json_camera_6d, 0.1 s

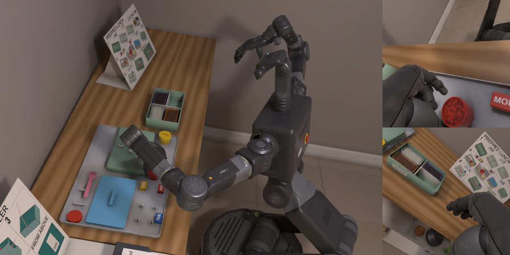R 265 -296 2088, -12 77 63, -99 -16 1, 96, tips 15 -12 123, 21 106 124, 4 106 125, -13 107 122, -28 104 102. L -146 158 1808, -12 77 62, -75 33 -57, 39, tips 15 -10 124, 15 -84 126, 6 -44 74, -10 -40 66, -21 -39 60. Base. Camera 1321, 12 -77 -62
{"right": {"position": [0.265, -0.296, 2.088], "rotation": [-0.110, 0.618, -0.779, -0.987, -0.163, 0.010], "gripper": 0.096, "thumb": [0.015, -0.012, 0.123], "index": [0.021, 0.106, 0.124], "middle": [0.004, 0.106, 0.125], "ring": [-0.013, 0.107, 0.122], "little": [-0.028, 0.104, 0.102]}, "left": {"position": [-0.146, 0.158, 1.808], "rotation": [0.646, 0.537, -0.543, -0.753, 0.334, -0.567], "gripper": 0.039, "thumb": [0.015, -0.010, 0.124], "index": [0.015, -0.084, 0.126], "middle": [0.006, -0.044, 0.074], "ring": [-0.010, -0.040, 0.066], "little": [-0.021, -0.039, 0.060]}, "base": [0.000, 0.000, 0.000]}

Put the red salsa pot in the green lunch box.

{"right": {"position": [0.264, -0.296, 2.088], "rotation": [-0.110, 0.617, -0.780, -0.987, -0.163, 0.010], "gripper": 0.096, "thumb": [0.015, -0.012, 0.123], "index": [0.021, 0.106, 0.124], "middle": [0.004, 0.106, 0.125], "ring": [-0.013, 0.107, 0.122], "little": [-0.028, 0.104, 0.102]}, "left": {"position": [-0.147, 0.168, 1.817], "rotation": [0.646, 0.538, -0.542, -0.753, 0.334, -0.566], "gripper": 0.039, "thumb": [0.015, -0.010, 0.124], "index": [0.015, -0.084, 0.126], "middle": [0.006, -0.044, 0.074], "ring": [-0.010, -0.040, 0.066], "little": [-0.021, -0.039, 0.059]}, "base": [0.000, 0.000, 0.000]}
